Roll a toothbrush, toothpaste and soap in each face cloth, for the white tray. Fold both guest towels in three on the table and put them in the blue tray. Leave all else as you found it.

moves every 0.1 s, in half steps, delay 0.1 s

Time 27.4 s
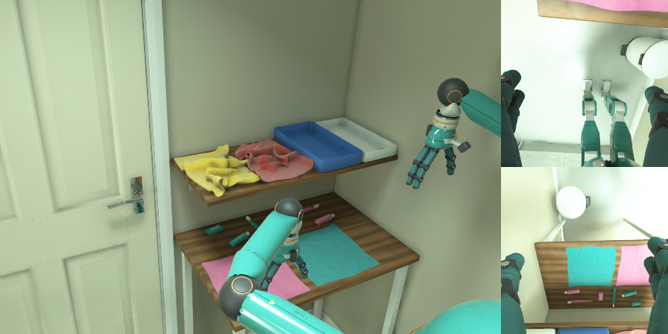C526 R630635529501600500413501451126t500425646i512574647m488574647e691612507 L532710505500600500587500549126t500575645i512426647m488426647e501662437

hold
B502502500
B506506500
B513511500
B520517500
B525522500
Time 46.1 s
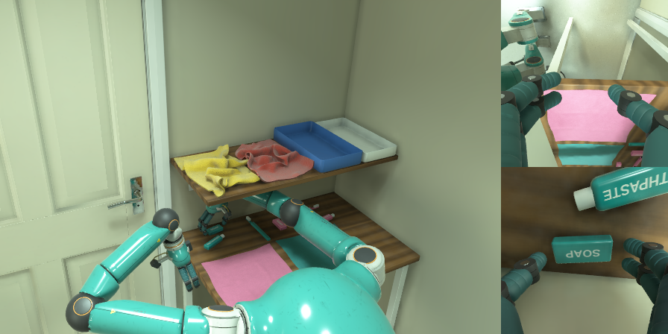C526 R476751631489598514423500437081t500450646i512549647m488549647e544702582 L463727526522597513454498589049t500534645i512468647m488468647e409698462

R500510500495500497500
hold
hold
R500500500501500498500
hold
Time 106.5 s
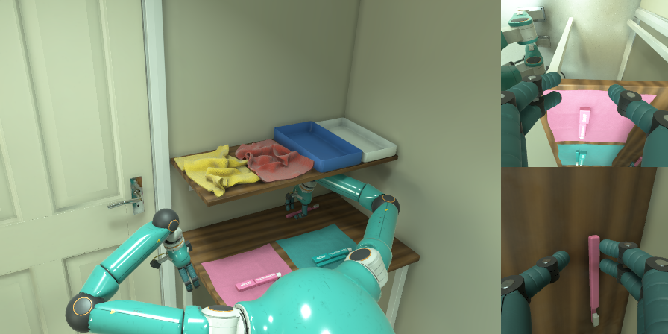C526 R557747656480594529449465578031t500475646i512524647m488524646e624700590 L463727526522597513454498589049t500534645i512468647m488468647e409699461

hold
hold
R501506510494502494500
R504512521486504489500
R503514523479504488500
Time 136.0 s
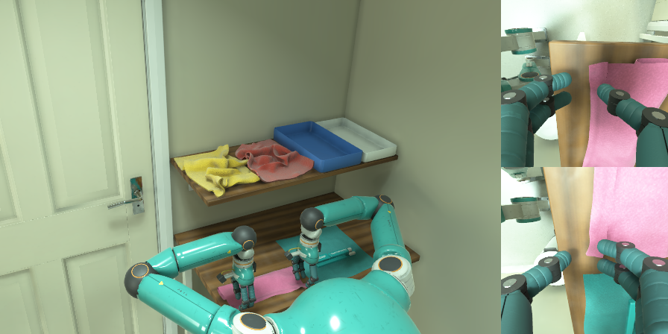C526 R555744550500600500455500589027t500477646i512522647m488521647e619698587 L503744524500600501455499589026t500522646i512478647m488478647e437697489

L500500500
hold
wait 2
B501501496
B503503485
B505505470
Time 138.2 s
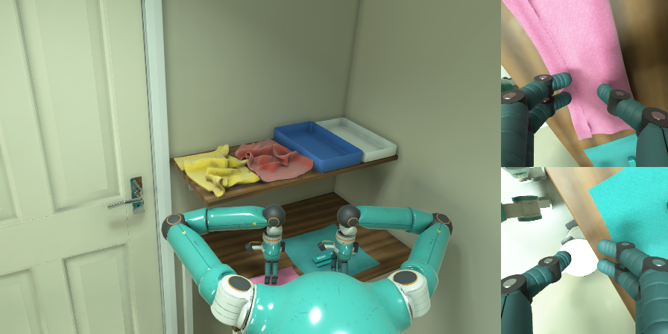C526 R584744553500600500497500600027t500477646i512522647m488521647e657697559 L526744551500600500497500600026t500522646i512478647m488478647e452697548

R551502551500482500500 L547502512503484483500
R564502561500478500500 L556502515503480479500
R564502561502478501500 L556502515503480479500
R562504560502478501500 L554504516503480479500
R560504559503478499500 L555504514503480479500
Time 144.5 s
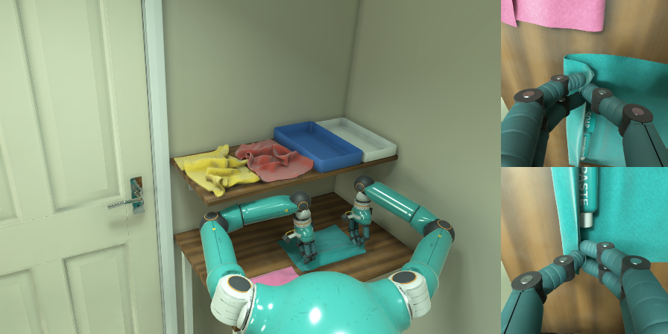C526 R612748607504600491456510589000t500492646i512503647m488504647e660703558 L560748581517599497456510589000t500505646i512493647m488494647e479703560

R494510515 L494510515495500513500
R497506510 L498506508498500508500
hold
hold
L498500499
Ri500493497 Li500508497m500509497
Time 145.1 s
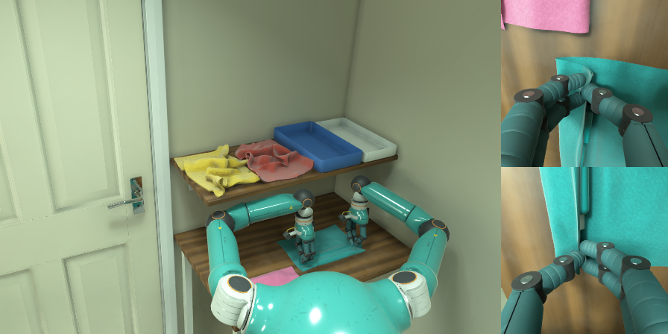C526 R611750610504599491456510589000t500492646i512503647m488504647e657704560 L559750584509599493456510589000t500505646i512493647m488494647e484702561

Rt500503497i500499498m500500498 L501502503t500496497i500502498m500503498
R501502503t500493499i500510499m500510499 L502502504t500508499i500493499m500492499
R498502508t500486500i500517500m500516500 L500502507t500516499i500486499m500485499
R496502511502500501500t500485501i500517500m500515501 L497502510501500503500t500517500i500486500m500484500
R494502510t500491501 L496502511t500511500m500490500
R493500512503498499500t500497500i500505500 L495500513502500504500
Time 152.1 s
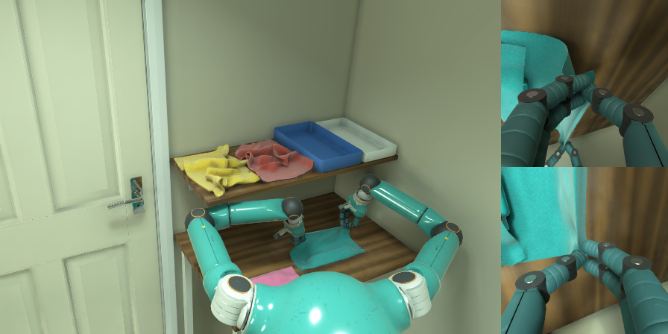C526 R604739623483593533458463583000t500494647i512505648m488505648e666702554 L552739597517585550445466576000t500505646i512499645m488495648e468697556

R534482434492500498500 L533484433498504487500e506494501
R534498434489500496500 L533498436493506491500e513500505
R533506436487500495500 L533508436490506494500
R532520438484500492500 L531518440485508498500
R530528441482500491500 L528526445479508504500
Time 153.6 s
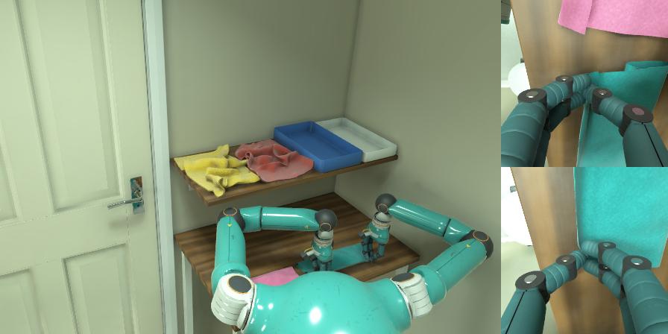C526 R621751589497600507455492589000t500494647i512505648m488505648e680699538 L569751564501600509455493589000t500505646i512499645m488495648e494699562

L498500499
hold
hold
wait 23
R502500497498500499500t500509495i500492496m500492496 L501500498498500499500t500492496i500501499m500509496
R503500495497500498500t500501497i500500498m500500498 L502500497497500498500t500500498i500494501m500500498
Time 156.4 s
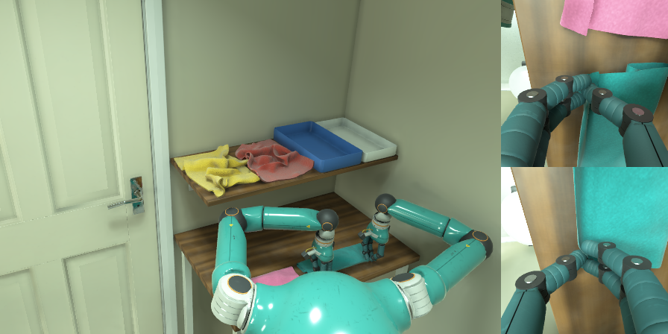C526 R621751589497600506455493589000t500494647i512505648m488505648e680699538 L569751563500600508455493589000t500505646i512499645m488495648e494699562

R504500493495500497500t500489499i500511499m500511499 L504502493497500498500t500512499i500484502m500489499
R504502493495500497500t500484499i500516499m500516499 L502502492497500498500t500517500i500482502m500484499
R504502493496500500500t500485500i500515500m500515500 L503502490495500497500t500516500i500485501m500485500
R502498492496500500500t500492500i500509500m500509500 L505498491495500497500t500508500m500491500
R503488490497500498500 L505488491500500493500
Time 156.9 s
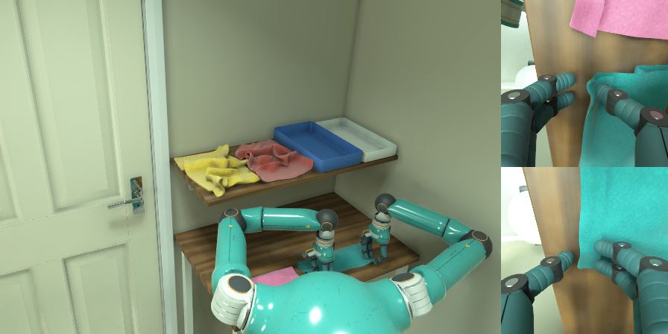C526 R622752587499600502456497590024t500479645i512519646m488520646e680699539 L570752561502600504455498589024t500522645i512481647m488480647e494701562

R504476489497500498500m500501500 L505476491503500488500m500499500
R504464493 L502466492506500482500
R501460498498500499500 L499462495508500484500e470480496
R500474500 L498474499504502489500
L500490500
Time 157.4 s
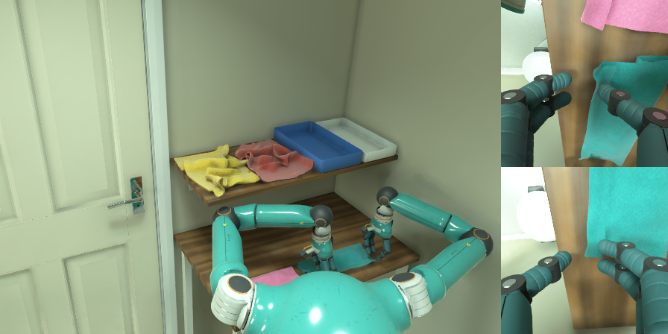C526 R623744586500600500456500590027t500477645i512522647m488522646e680697538 L571744559514599508455499589027t500523645i512479647m488478647e489698562

R500500500
L500500500
R493498500t500496500i500504500m500505500 L499500497501500498500
R459494510497500505500t500487500i500513500m500513500e476502528 L503498488502500497500
R423490517495500509500t500480500i500520500m500521500 L505498475503500495500
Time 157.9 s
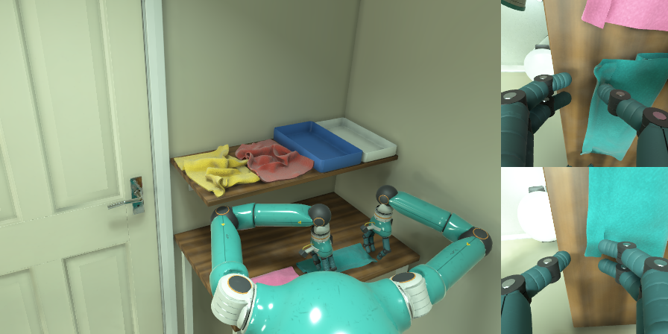C526 R622743586500600500456500590032t500475645i512524647m488524646e679697539 L571744559516598508456500590027t500523645i512479647m488478647e488698561

R414494516496500507500t500480500i500520500m500520500 L507498469504498493500
R423500512t500487500 L508498467504500493500
R429502509 L509498466501500494500
R432502508 L508498467501500494500
R442504507501500498500 L504498481
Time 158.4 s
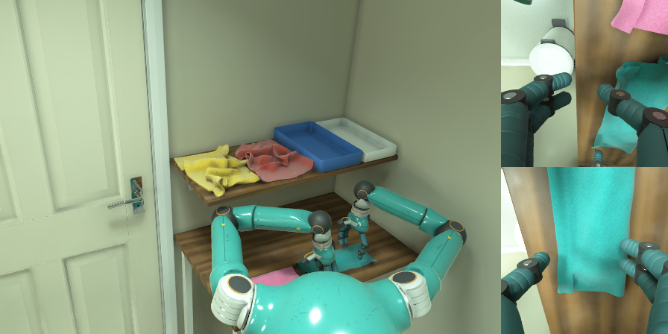C526 R600742590495600497456500590075t500453646i512545647m488546647e666700553 L573743551522597511455500589027t500523645i512478647m488478647e488698562

R451506504502500497500 L501498494501500498500
R456506499502500497500
R456506499504500498500
R455506501502500497500
R460506501502500497500
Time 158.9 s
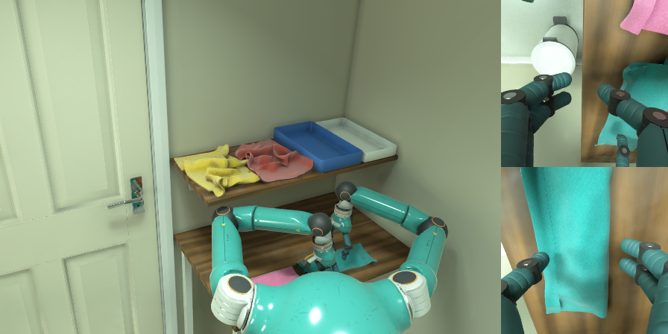C526 R587744590498600499456500590075t500453646i512546647m488546647e655702561 L574743549523597512455500589027t500523645i512478647m488478647e489698562

R475504499
R491502499501500498500
hold
hold
R501524498t500504500i500496500m500496500
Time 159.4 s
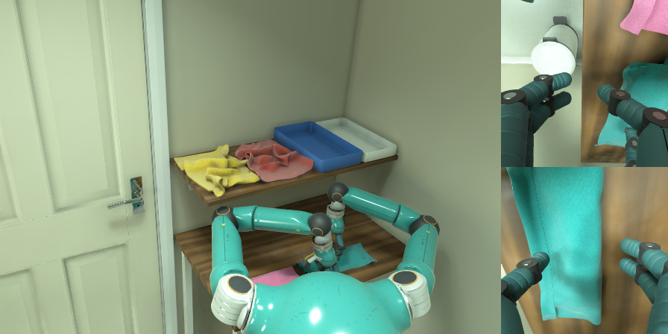C526 R583745591500600500456500590075t500453646i512546647m488546647e650703564 L574743549523597512455500589027t500523645i512478647m488478647e489698562

R501544498t500503500i500498500m500498500
R501538498t500506500i500495500m500495500
R500520500t500501500i500499500m500499500e507502497
R500512500t500504500i500496500m500496500
R500508500t500501500i500499500m500499500
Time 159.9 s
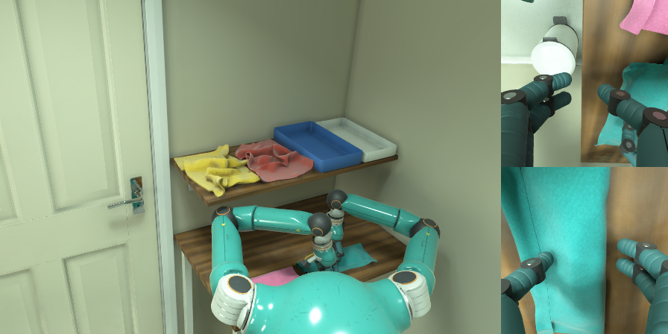C526 R583752590500600500456500590067t500458646i512542647m488542647e651706564 L574743549523597512455500589027t500523645i512478647m488478647e489698562

R500506500t500500499m500499500
Rt500499500
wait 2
Rt500505500i500495500m500495500
hold
Rt500505500i500495500m500495500
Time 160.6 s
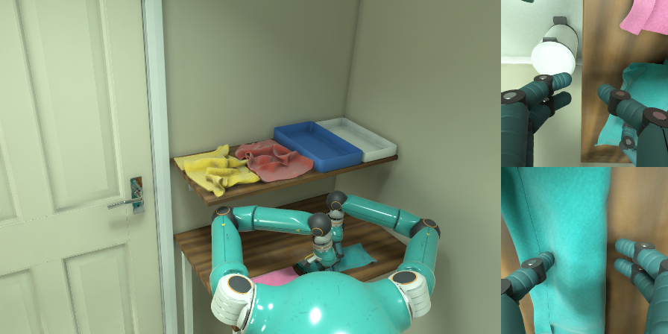C526 R583753590500600500456500590061t500460646i512539647m488539647e651706563 L574743549523597512455500589027t500523645i512478647m488478647e489698562

Rt500505500i500495500m500495500
Rt500505500i500495500m500495500
Rt500505500i500495500m500495500
Rt500505500i500495500m500495500
Rt500505500i500495500m500495500
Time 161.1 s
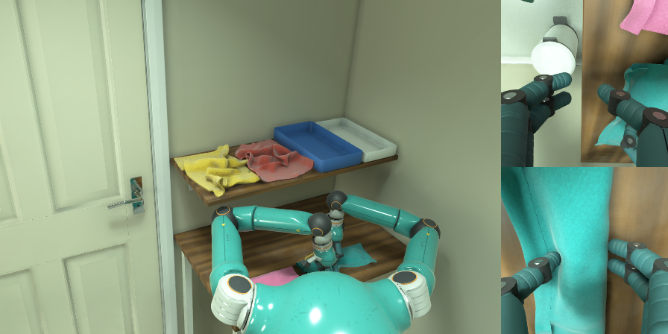C526 R583753590500600500456500590048t500467646i512532647m488532647e651706563 L574743549523597512455500589027t500523645i512478647m488478647e489698562

Rt500505500i500495500m500495500
Rt500505500i500494500m500495500
Rt500503500m500495500
Rt500501500i500494500m500494500
Rt500501499i500493499
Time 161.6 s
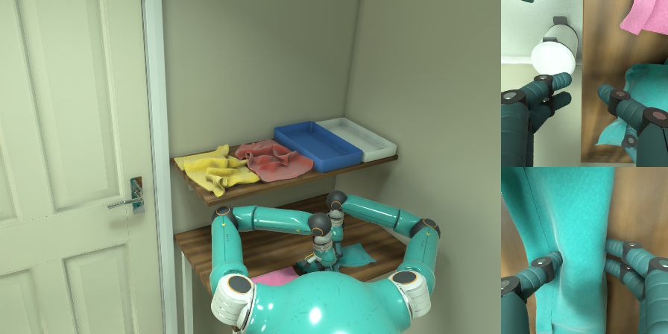C526 R583753590500600500456500590042t500469646i512528647m488527647e651706563 L574743549523597512455500589027t500523645i512478647m488478647e489698562

Ri500493499m500494499
Ri500493499m500493499
Rt500501499i500493499
Ri500493499m500494499
Rt500501500m500494500
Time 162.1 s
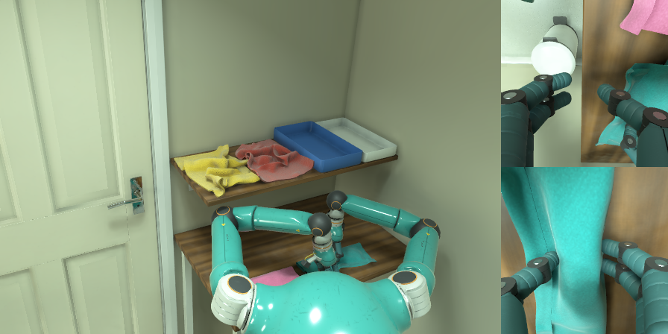C526 R583753590500600500456500590041t500465646i512524647m488522647e651706563 L574743549523597512455500589027t500523645i512478647m488478647e489698562

Rt500501500i500493500m500494500
Rt500501500m500494500
Rt500501499i500493499m500493499
Rt500501500i500495499m500492499
Rt500501500i500497499m500492499
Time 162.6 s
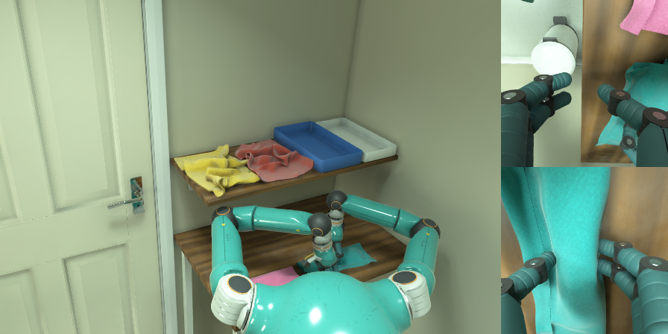C526 R583753590500600500456500590040t500461646i512520648m488518648e651706563 L574743549523597512455500589027t500523645i512478647m488478647e489698562

Rt500501500m500492499
Rt500501500m500495499
Rt500506499i500494498m500494497
Rt500512498i500491497m500490496
Rt500516497i500488496m500487495
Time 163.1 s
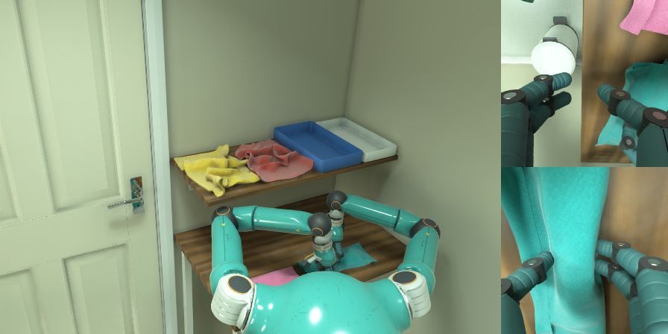C526 R583753590500600500456500590040t500459646i512518647m488515648e651706563 L573743549523597512455500589027t500523645i512478647m488478647e489698562

Rm500488495
hold
hold
hold
hold
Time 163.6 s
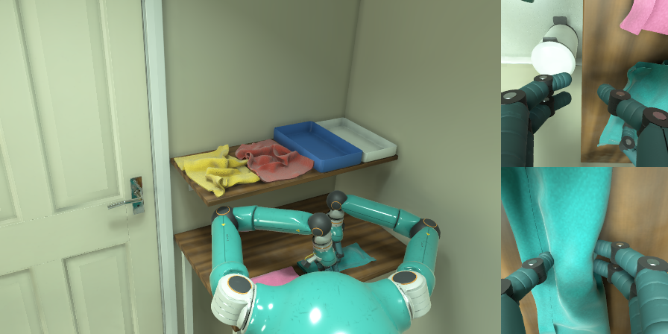C526 R583753590500600500456500590038t500459645i512516647m488514647e651706563 L574743549523597512455500589027t500523645i512478647m488478647e489698562

R500502500
hold
hold
hold
hold
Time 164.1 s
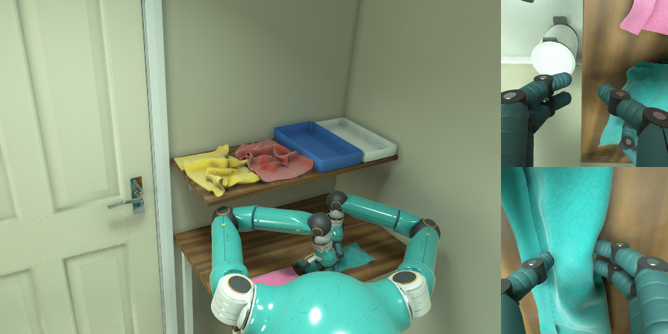C526 R583753590500600500456500590038t500460645i512516647m488514647e651706563 L574743549523597512455500589027t500523645i512478647m488478647e489698562

hold
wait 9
R500494500
R500486500
R500478500
R500474500
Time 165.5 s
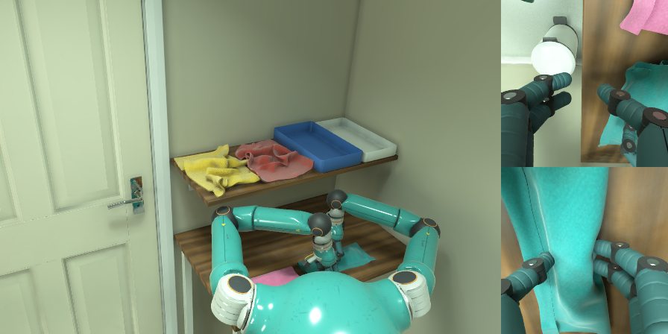C526 R583752590500600500455500590038t500460645i512516647m488514647e651705563 L574743549523597512455500589027t500523645i512478647m488478647e489698562

R500472500
R500472500
R500482500
hold
hold
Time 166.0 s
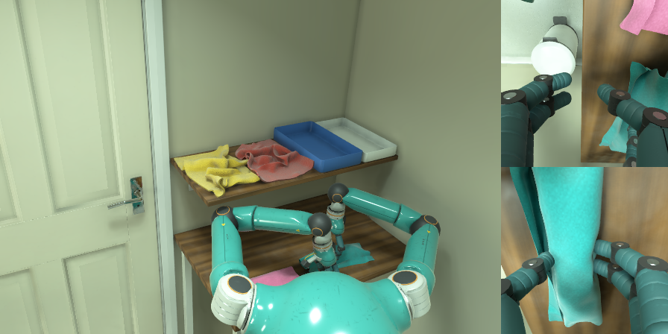C526 R583745590500600500456500590038t500460645i512516647m488514647e650702564 L574743549523597512455500589027t500523645i512478647m488478647e489698562

hold
hold
hold
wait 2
R502500501 B500500501
R503500499 B500500502
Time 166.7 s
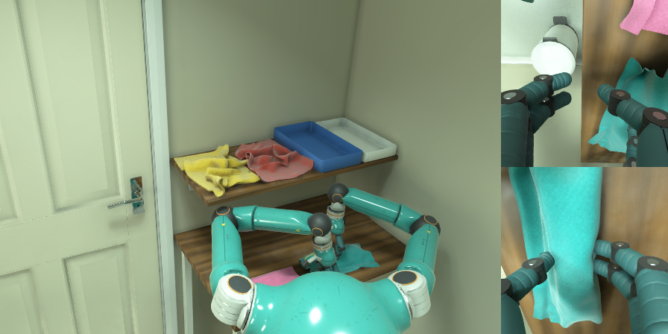C526 R583745590500600500456500590038t500460645i512516647m488514647e650702564 L573743549523597512455500589027t500523645i512478647m488478647e489698562

R507500497 B500499504
R511500497500502500500 B501499506
R514500497500504500500 B501499508
R515500495500504500500 B501499509
R517498494500504500500 B501498511
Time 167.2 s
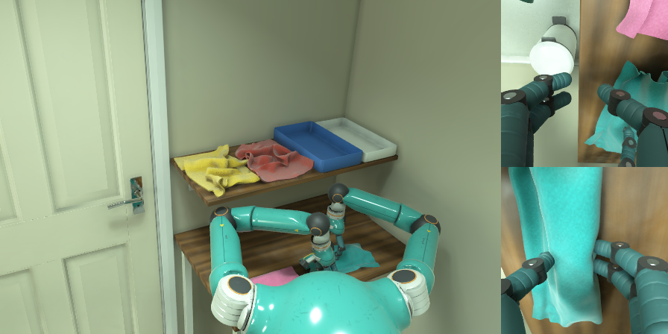C526 R583746591500600500455500589038t500460645i512516647m488514647e651702565 L572743550523597512454500589027t500523645i512478647m488478647e487698561

R523498493500506500500 B501498513
R526500492500506500500 B501498515
R524500491500506500500 B501498516
R527498490500508500500 B501498517
R530498488498508499500 B502498519
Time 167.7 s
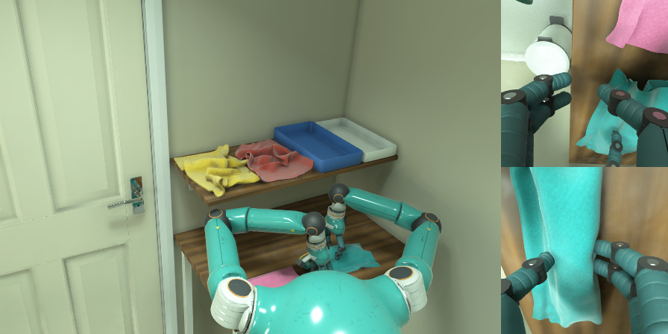C526 R583745590500600500455500589038t500460645i512516647m488514647e652702567 L568743551522597513449500586027t500523645i512478647m488478647e483698558

R532500489498508499500 B502497520
R534500490500510500500 B502497521
R536500487500510500500 B502497522
R537498485500508500500 B502497523
R538500488500510500500 B502497523
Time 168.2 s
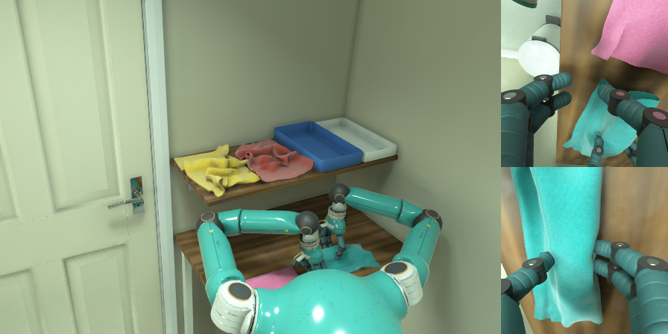C526 R584745590500600500456500590038t500460645i512516647m488514647e654701570 L563743552521597515443500582027t500523645i512478647m488478647e477698553

R538500488500510500500 B502497524
R538500488498510499500 B502497524
R539500486498510499500 B502497524
R539500486500510500500 B502497524
R539498486500510500500 B502497525
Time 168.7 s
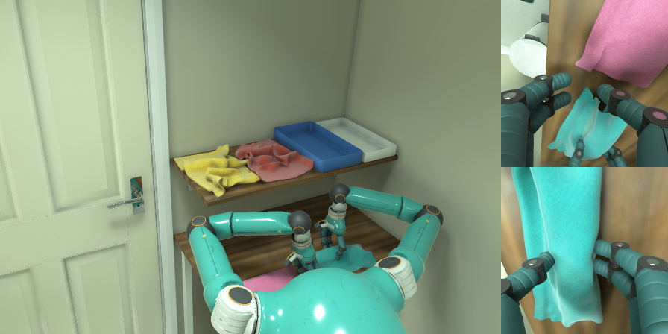C526 R584745590500600500456500590038t500460645i512516647m488514647e656699573 L556743554520597517435500576027t500523645i512478647m488478647e471698546

R539498486500510500500 B502497524
R538500488500510500500 B502497524
R538500488500510500500 B502497523
R536500487498508499500 B502497522
R533498487498508499500 B502497521
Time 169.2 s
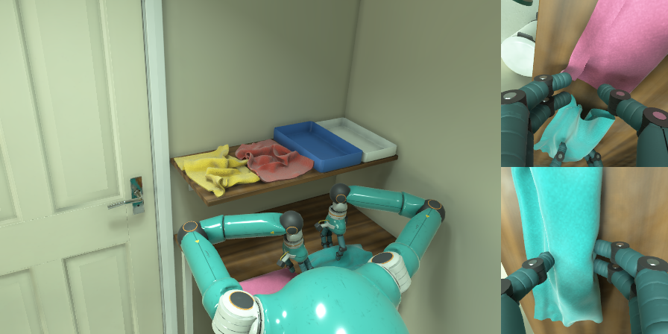C526 R584745590500600500456500590038t500460645i512516647m488514647e657694575 L549743555518597519428500570027t500523645i512478647m488478647e465698539

R532498489500508500500 B502497521
R532500489500508500500 B502497520
R529500490500508500500 B501497518
R527500490500508500500 B501498517
R524500491500506500500 B501498516
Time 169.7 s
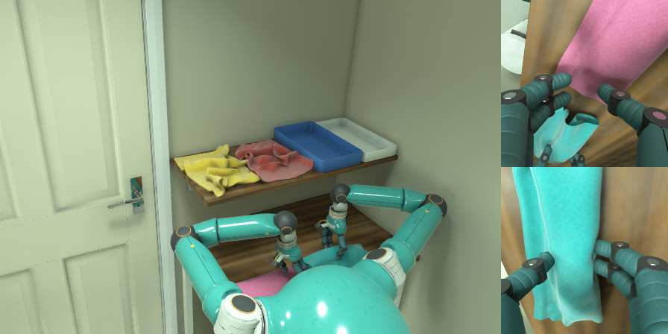C526 R585745590500600500456500590038t500460645i512516647m488514647e658689576 L544743555517597520423500564027t500523645i512478647m488478647e461698533

R521500492500506500500 B501498514
R520500493 B501498512
R517498494500504500500 B501499511
R514498497500504500500 B501499509
R509500496 B501499507
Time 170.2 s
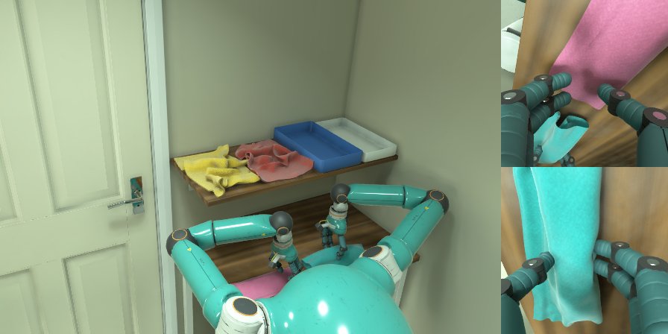C526 R585745590500600500456500590038t500460645i512516647m488514647e658685575 L540743555516597521420500560027t500523645i512478647m488478647e458698529

R509500496498502499500 B501499505
B500500503
R503500499
hold
hold
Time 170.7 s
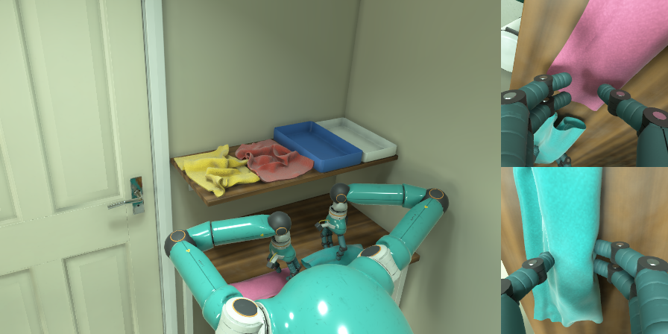C526 R585745590500600500456501590038t500460645i512516647m488514647e658684575 L539743554515597521420500559027t500523645i512478647m488478647e457698527

hold
hold
hold
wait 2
R500494500 L500494500
R500482500e501486498 L500482500e503492499
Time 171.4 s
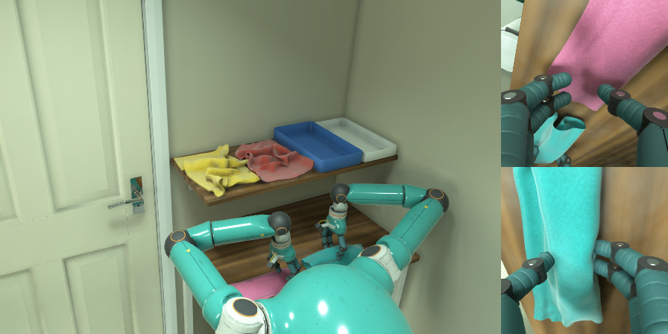C526 R585745590500600500456501590038t500460645i512516647m488514647e658684575 L539743554515597521420500559027t500523645i512478647m488478647e457698527

R500468500e501474498 L500470500e504482498
R500458500502500501500e501468498 L500460500502500501500e505472496
R500454500e501470498 L500454500e505468496
R500456500e500472500 L500456500e503466495
R500464500e502474501 L500466500e501470494
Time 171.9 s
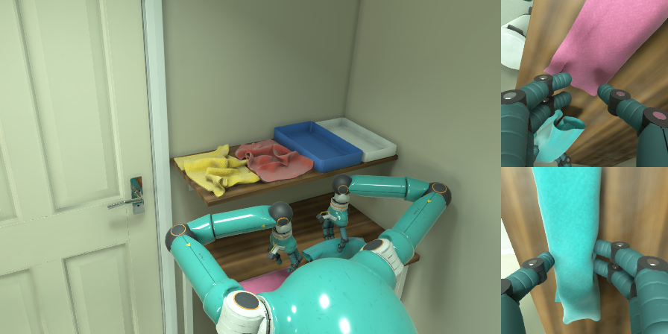C526 R585735590500600500456499590038t500460645i512516647m488514647e658678575 L539732555515597522420499559027t500523645i512478647m488478647e458692527

R500466500e502472501 L500466500e502466492
R500460500e502468501 L500460500e502460492
R500458500502500501500e502470501 L500460500e503460490
R500454500e502468501 L501456498502500501500e504456489
R500452500e500464500 L501452498e504448486
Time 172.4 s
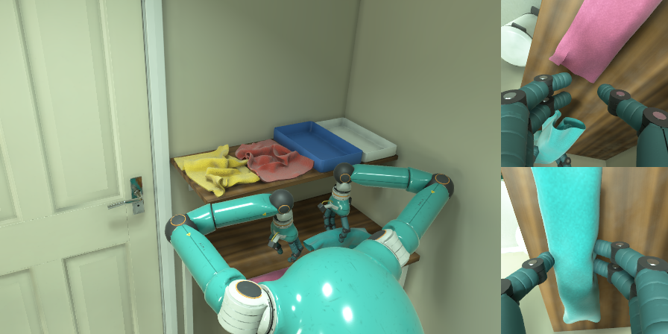C526 R585726590499600501456499590038t500460645i512516647m488514647e658670575 L539723555515597521420499559027t500523645i512478647m488478647e459682525

R500454500e500466500 L500454500e502448485
R501458498e500472500 L500460500e502454485
R501462498e500474500 L500464500e503458483
R500458500502500501500e500472500 L500460500e505454480
R500456500e499472497 L500454500502500501500e505448475
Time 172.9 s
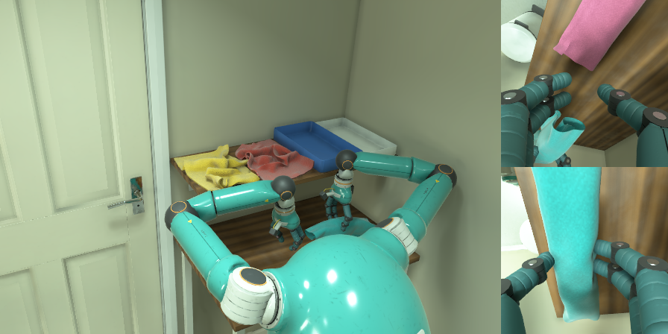C526 R585713590499600501456499590038t500460645i512516647m488514647e658661575 L539710554514596522420498559027t500523645i512478647m488478647e460669521

R501456498e497474498 L500456500e507446472
R501460498e495476497 L500460500e508448470
R498464499e493482496 L500466500498500499500e510454468
R500476500499500497500e491490495 L498476499e510462464
R499488502498500496500e491496495 L500486500498500499500e511472467
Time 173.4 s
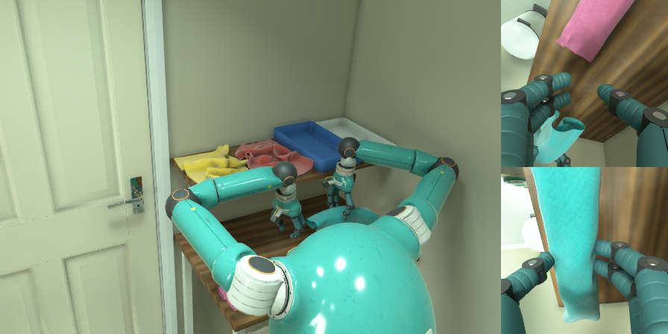C526 R585702590499600501456498590038t500460645i512516647m488514647e658655574 L539699554514596522420498559027t500523645i512478647m488478647e462655513

R500502500497500498500e491506499 L499500502497500498500
L499510502
R499502502
R499490502 L500490500
hold
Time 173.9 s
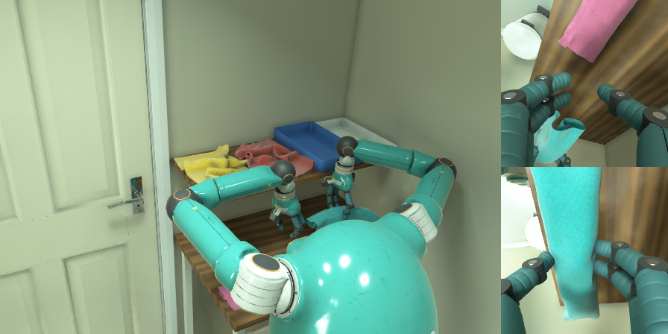C526 R585702590500600499456501590038t500460645i512516647m488514647e656655573 L539699555515597520420500559027t500523645i512478647m488478647e463653509

hold
hold
hold
hold
hold
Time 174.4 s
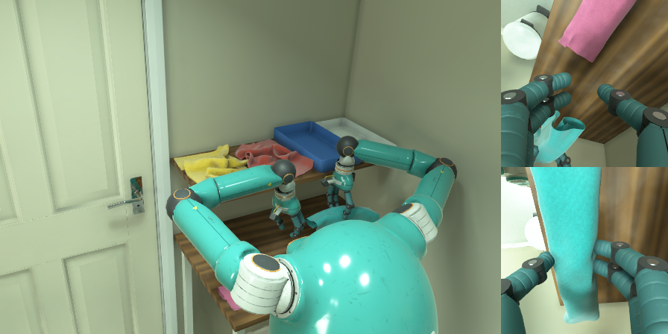C526 R585702590500600500456500590038t500460645i512516647m488514647e656655573 L539699555515597521420500559027t500523645i512478647m488478647e463653509

hold
hold
hold
hold
hold
hold
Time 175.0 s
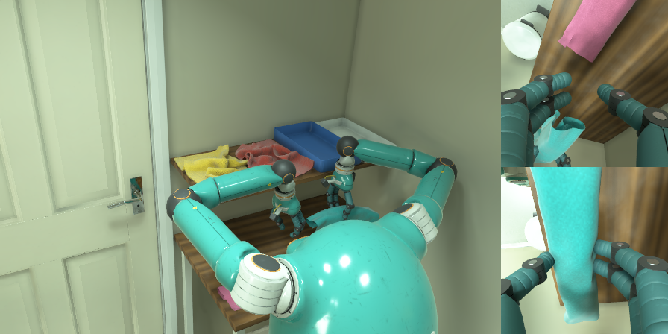C526 R585702590500600500456500590038t500460645i512516647m488514647e656655573 L539699554515597521419500559027t500523645i512478647m488478647e463653509

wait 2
R505462499503496502500 L479482488502496501500t500508500i500492500m500492500
R514426497509490505500 L459464475505492503500t500509500i500491500m500491500
R517410494512488507500 L451456469507490504500
R517412494510488506500 L451460469504490505500
R516414496510488506500 L452460471502490504500
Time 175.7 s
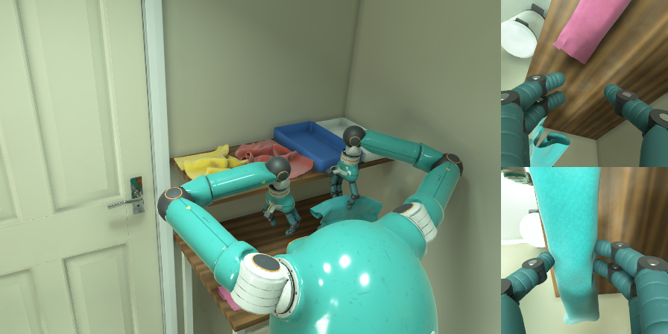C526 R587690590496600505451494587038t500460645i512516647m488514647e660649570 L532693550512596524417497555042t500531645i512471647m488471647e458649504

R517416499511486504500 L451460473504490505500
R518422501511482504500 L451458473504488505500
R520430505512480503500 L452456471504488505500
R523436509511478502500 L453450474504488505500
R522436511511478502500 L452444479505486503500
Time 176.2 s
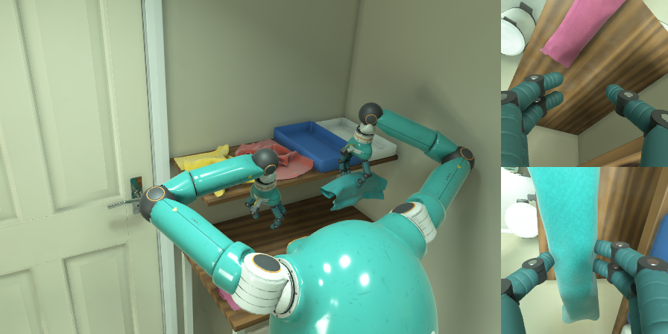C526 R592668590491598515439483578038t500460645i512516647m488514647e664641565 L518682543506595529412491546045t500532645i512470647m488469647e449642494

R522436511511478502500 L450440482505486503500
R522436511513478501500 L451438480505486503500
R521436508513478501500 L451438480504486505500
R521438512512476500500e504480489 L453440481504486505500e495482476
R519452527511474497500e499482495 L453440481505486503500e490470454
